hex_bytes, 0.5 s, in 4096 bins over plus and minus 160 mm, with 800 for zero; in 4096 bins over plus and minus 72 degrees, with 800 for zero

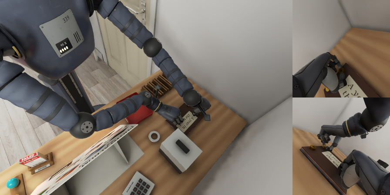R 192 722 351, 48 85 -21, 77 -52 -37, 0, tips 21 44 80, 17 51 125, 6 44 75, -10 40 66, -22 39 60. L 313 727 403, 0 100 0, -90 0 -43, 7, tips 17 -31 107, 18 -62 109, 6 -43 68, -10 -41 61, -21 -40 55. Base. Camera 743, 3 82 57, 100 -3 0

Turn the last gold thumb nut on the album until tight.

800800800800800800FFF8008008008008008008008008008008008008008008007FD7FB8077F3807E01FFF7F684082D7F87C283D8007F27D08017F47D97F77F97DF800800800
